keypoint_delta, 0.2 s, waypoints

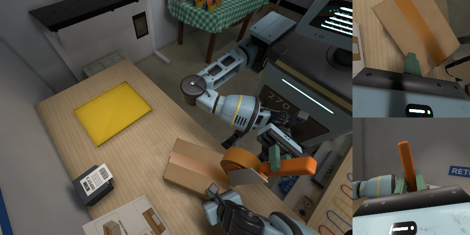R 246 378 86, -44 -36 -82, -77 -32 56, 22. L 124 633 65, -20 85 49, 92 0 39, 0. Base. Camera 782, 0 85 52, 100 0 0

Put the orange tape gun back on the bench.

R454480494445544518479562497 L500500501
